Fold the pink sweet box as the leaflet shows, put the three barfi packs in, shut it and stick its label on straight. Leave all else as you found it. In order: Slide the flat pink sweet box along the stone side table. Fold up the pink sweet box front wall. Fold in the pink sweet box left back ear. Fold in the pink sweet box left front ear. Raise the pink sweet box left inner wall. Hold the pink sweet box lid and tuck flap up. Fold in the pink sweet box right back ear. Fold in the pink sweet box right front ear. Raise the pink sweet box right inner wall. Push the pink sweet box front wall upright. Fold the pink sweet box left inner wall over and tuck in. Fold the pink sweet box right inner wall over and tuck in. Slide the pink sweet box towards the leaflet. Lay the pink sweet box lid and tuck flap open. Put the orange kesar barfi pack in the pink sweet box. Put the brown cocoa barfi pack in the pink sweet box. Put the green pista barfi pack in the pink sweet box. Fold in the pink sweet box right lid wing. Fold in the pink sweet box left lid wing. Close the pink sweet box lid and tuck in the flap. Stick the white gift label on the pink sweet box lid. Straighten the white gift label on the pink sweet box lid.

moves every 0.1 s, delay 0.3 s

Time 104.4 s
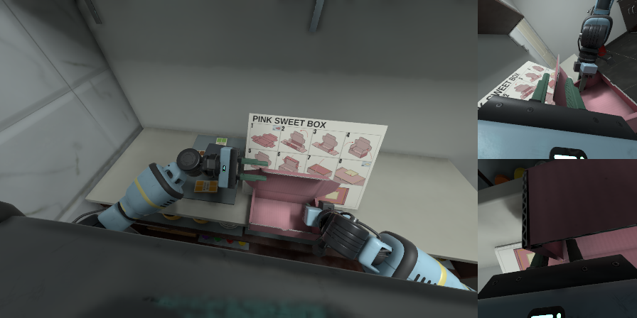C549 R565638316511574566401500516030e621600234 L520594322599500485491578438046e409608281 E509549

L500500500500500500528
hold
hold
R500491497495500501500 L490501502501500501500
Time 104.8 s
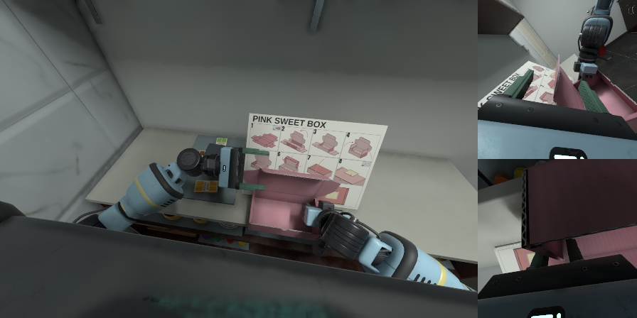C549 R565638317511574566401500516030e621600234 L520594322599500485491578438103e409608281 E509549

R500474491486500502500 L473502504501500502500
R501464488482496502500 L465505504505501508500
R502465489481489501500 L468511502511502517500
R506469492482482499500 L474515501515502524500
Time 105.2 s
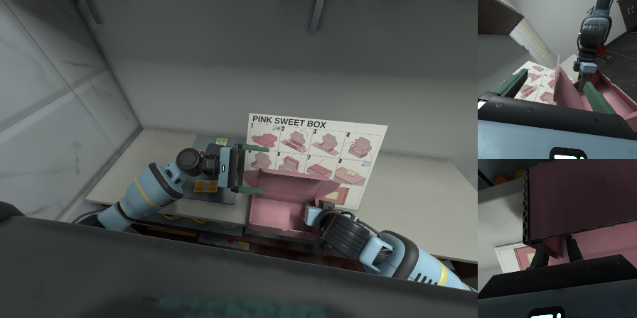C549 R565635315510578562401500516030e622598237 L517595322599501485490578438110e405607280 E509549

R509473495484475498500 L477518500516502528500
R511475498486470498500 L476518501517503529500
R512476499487469498500 L475518501518503529500
R511476499488468498500 L474518501518503529500
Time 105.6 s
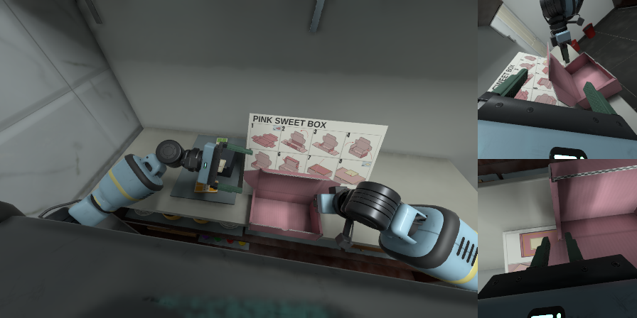C549 R567620311500592540400502495030e627587244 L504600323594531485466581453110e392594285 E509549

R508477500491468498500 L474516502517502529500
R506477504494467498500 L473515503517502529500
R503477506496467498500 L472515504518503529500
R501478508499466499500 L471514504518503530500
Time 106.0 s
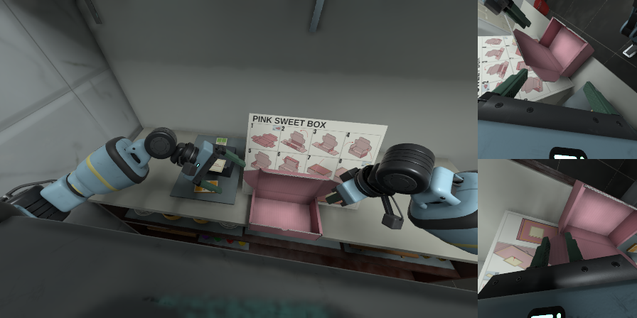C549 R571611311490597522411501455030e630579248 L494607324575566494435571473110e388585290 E509549

R501479510501466500500 L472513504518502529500
R503484512503468505500 L472512504518502529500e510491513
R507492515505472513500 L471510504517503529500
R509499512504480514500 L479506503513502522500
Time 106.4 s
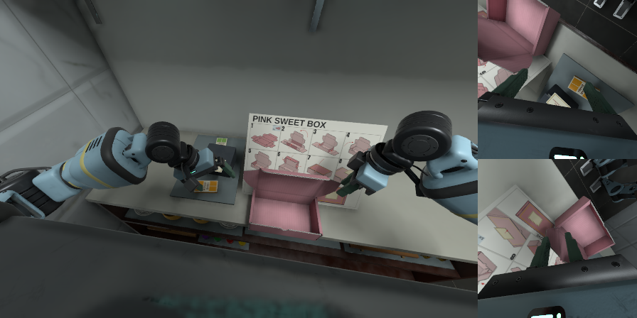C549 R573600314484598509450499414030e630572256 L480614326534593517407536494110e389577296 E509549

R505501505502491507500 L491503501506500511500
hold
L499500500500500500500
hold
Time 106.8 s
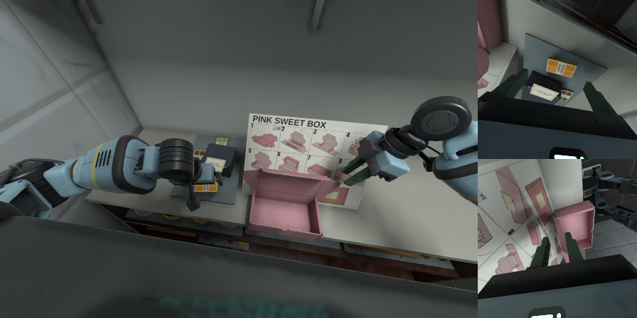C549 R575597319466594505484499401030e631572254 L470617327501593537400501501110e393576300 E509549

R500500500
hold
hold
hold
